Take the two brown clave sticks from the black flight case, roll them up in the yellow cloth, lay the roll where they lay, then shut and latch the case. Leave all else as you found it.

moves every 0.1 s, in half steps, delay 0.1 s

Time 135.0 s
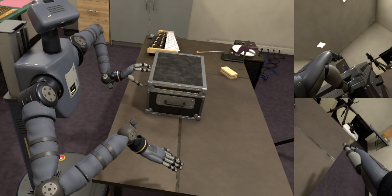C534 R526708438509600500600491504028t555604575i527640601m505653602r482645597l460623585e441676381 L513687584594534500466594500096t515512623i521398626m504394625r488393622l472396602e435647644

L499504504
L501524518500506502500
Ri500500499 L506540527501512506500
Ri500500499 L519534521501510506500
Ri500500499 L529516511
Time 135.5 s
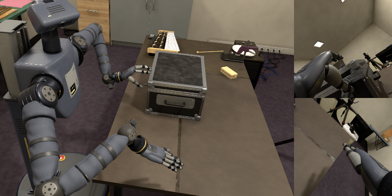C534 R526708438509600500600491504028t555604575i526640601m505653602r482645597l460623585e441676381 L515694588593537494463593502096t515512623i521398626m504394625r488393622l472396602e434646644

Ri500503496 L526494504500502500500
L517478507
L508466513
L503462521
L504466527
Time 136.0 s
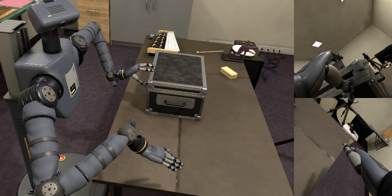C534 R526708438509600500600491504028t555604575i526640601m505653602r482645597l460623585e441676381 L519688591593537494463593503096t516513622i521398625m504394625r488393622l472396602e429643645

L505472531
Re500500500 L504480527e465488501
L501490520t499499500
L494496509t499498500
L485500506t497498500
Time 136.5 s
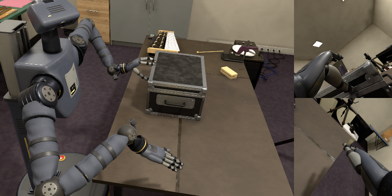C534 R526708438509600500600491504028t555604575i526640601m505653602r482645597l460623585e441676381 L519684596593537493463593503096t518512623i521398625m504394625r488393622l472396602e422639645

L474506508502498500500
L473512520506498501500t496499500
L488522553512496502500
L507530582518492503500t500501500
L517532594520490501500t501502500
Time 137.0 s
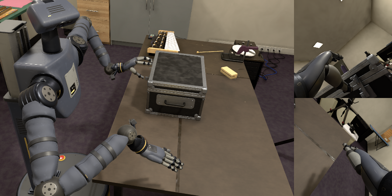C534 R526708438509600500600491504028t555604575i526641601m505653602r482645597l460623585e441676381 L516688608592538500462592509096t514510623i521398625m504394625r488393622l472396602e417637645

L519532596520490501500
L517530596518490501500
L517530596518490501500
L517532596520490503500
L518530592520490503500
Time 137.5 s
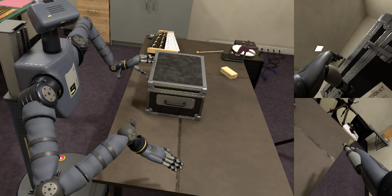C534 R526708438509600500600491504028t555604575i526641601m505653602r482645597l460623585e441676381 L521697635591538515459589522096t515512623i521398625m504394625r488393622l472396602e420638645

L523524573516492501500
L526516551510494500500
L531506523506496503500i500497499
Ri500499500 L530496503
Ri501503496 L517478497
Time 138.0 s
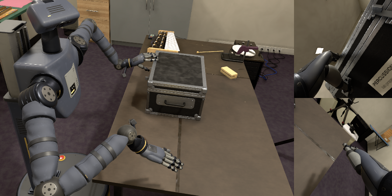C534 R526708438509600500600491504028t555604575i526640602m505653602r482645597l460623585e441676381 L528699647590537522457586528096t515512623i521394624m504394625r488393622l472396602e426640645

L504460499
L501454506i500501500e467490503
L502458512e468492499
Ri500503496 L503462521
Ri500499500 L504466527i500497499
